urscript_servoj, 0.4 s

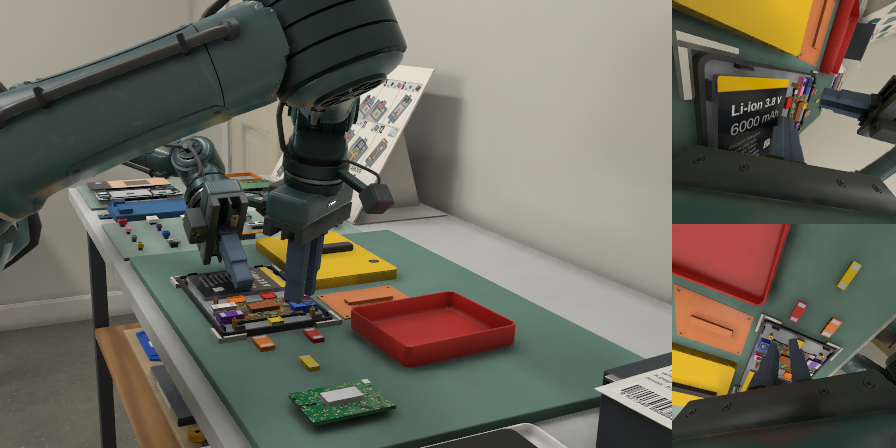R joints 114 20 -113 98 -62 67 -61, 429 -20 56, -5 16 -99, -79 -61 -6, 15. L joints 83 63 -96 116 -50 39 -153, 398 93 35, 2 -84 -54, -1 -54 84, 0. Torso joints 245. Base. Camera 118 -780 341, 41 88 -25, 91 -42 2
servoj([1.9968, 0.3502, -1.9738, 1.7039, -1.0763, 1.1647, -1.0592]) # right
rq_move(219) # right
servoj([1.4424, 1.1019, -1.6687, 2.0316, -0.8674, 0.6891, -2.6732]) # left
rq_move(255) # left
set_torso([0.245])
set_base([0.000, 0.000, 0.0000])

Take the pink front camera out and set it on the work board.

servoj([1.9638, 0.2667, -1.9293, 1.6369, -1.1111, 1.2362, -1.2997]) # right
servoj([1.4392, 1.0822, -1.7062, 2.0231, -0.9136, 0.6928, -2.6467]) # left
set_torso([0.244])
